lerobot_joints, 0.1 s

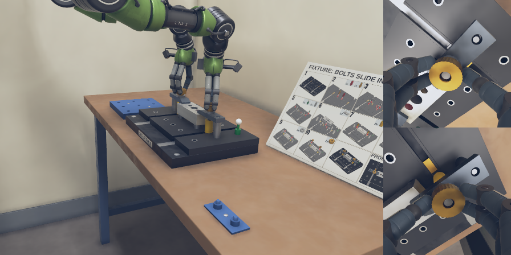R joints -10 20 64 26 -66 122, 591 -101 140, -8 -14 -99, -47 -87 16, 29, tips 0 -24 145, 12 22 147, -12 22 147. L joints -16 20 64 -25 -66 -123, 591 100 139, -14 -9 -99, 82 55 -17, 29, tips 0 24 144, 12 -21 146, -12 -23 146. Torso joints 841. Base. Camera 62 -956 413, 45 83 -33, 88 -47 5
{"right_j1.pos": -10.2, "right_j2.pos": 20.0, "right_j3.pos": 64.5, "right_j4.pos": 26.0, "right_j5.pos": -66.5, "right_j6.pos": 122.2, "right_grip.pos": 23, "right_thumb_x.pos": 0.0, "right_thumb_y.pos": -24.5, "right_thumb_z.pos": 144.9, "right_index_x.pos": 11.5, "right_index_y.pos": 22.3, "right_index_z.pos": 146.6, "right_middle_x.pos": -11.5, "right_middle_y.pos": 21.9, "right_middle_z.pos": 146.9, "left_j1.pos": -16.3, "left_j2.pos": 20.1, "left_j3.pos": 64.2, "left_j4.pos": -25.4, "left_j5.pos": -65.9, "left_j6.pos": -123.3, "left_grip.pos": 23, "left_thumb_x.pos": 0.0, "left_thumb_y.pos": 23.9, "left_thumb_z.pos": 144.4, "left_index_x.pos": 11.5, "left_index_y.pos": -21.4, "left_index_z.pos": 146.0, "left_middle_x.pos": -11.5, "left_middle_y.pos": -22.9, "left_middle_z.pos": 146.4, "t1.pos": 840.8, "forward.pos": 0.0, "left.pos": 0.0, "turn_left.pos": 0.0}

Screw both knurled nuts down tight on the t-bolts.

{"right_j1.pos": -12.1, "right_j2.pos": 17.9, "right_j3.pos": 67.6, "right_j4.pos": 10.0, "right_j5.pos": -55.8, "right_j6.pos": 160.3, "right_grip.pos": 12, "right_thumb_x.pos": 0.0, "right_thumb_y.pos": -9.4, "right_thumb_z.pos": 140.6, "right_index_x.pos": 11.5, "right_index_y.pos": 10.1, "right_index_z.pos": 142.8, "right_middle_x.pos": -11.5, "right_middle_y.pos": 8.9, "right_middle_z.pos": 142.9, "left_j1.pos": -14.4, "left_j2.pos": 18.1, "left_j3.pos": 67.1, "left_j4.pos": -9.3, "left_j5.pos": -55.5, "left_j6.pos": -161.6, "left_grip.pos": 11, "left_thumb_x.pos": 0.0, "left_thumb_y.pos": 10.2, "left_thumb_z.pos": 139.9, "left_index_x.pos": 11.5, "left_index_y.pos": -10.7, "left_index_z.pos": 143.0, "left_middle_x.pos": -11.5, "left_middle_y.pos": -11.1, "left_middle_z.pos": 142.6, "t1.pos": 840.9, "forward.pos": -0.1, "left.pos": 0.0, "turn_left.pos": 0.0}
